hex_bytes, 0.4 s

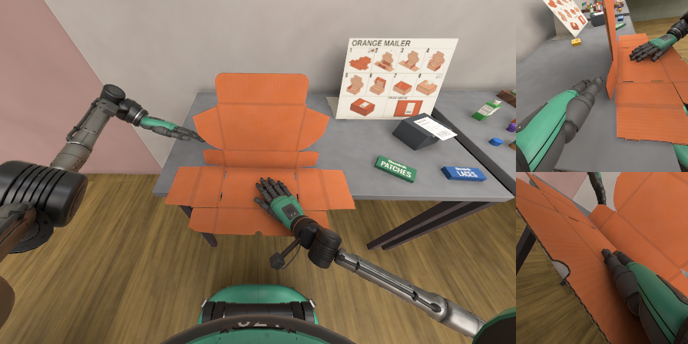R 48 528 243, -17 92 35, -44 -39 81, 31, tips 55 104 74, 27 146 94, 4 156 99, -18 146 95, -40 123 85. L -279 426 411, 19 89 -42, -92 1 -39, 29, tips 56 -104 74, 27 -143 97, 4 -153 102, -17 -145 98, -40 -122 85. Base. Head 0 43. Camera 1255, 0 79 61, 100 0 0

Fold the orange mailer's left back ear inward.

800800800800800800D418117F28017FE7EE80D8027E580680B7EC8208008008007257AD92D9744E0893B2F800800800800800800800800800800800800800800800800800800800800
